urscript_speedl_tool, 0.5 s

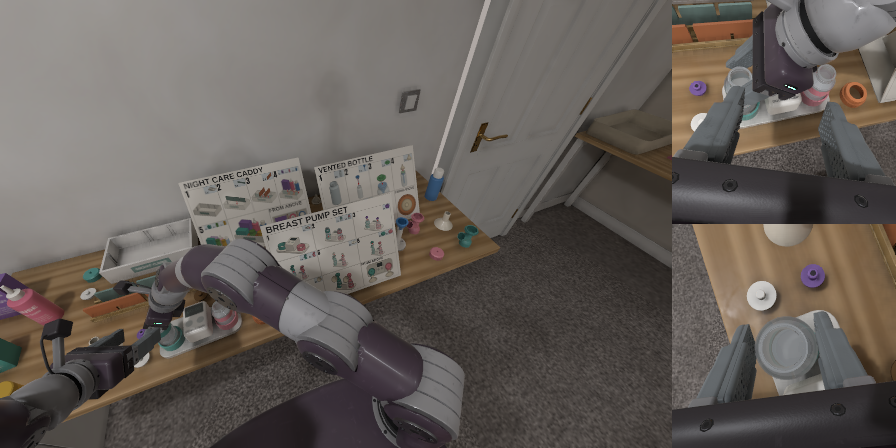R -474 674 296, -57 81 -11, -21 -1 98, 49. L -408 550 215, -2 64 77, 100 -1 4, 64. Base. Camera 803, 0 71 70, 100 0 0

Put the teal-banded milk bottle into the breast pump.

speedl(in_tool([-0.038, 0.000, 0.051, 0.00, 0.00, 0.00]), a=5) # right
rq_move(141) # right
speedl(in_tool([0.000, 0.000, 0.000, 0.00, 0.00, 0.00]), a=5) # left
rq_move(82) # left
set_base([0.000, 0.000, 0.000])
